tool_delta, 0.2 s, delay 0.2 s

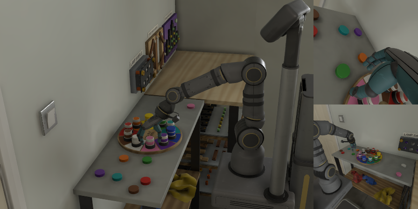R -55 871 1452, 1 100 0, -99 1 -11, 53, tips 13 6 104, 18 72 106, 3 72 105. Base. Camera 952, -2 44 90, 100 4 0

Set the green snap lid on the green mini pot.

R525521533499500493499t499501501i500500500m500500500 B500500500
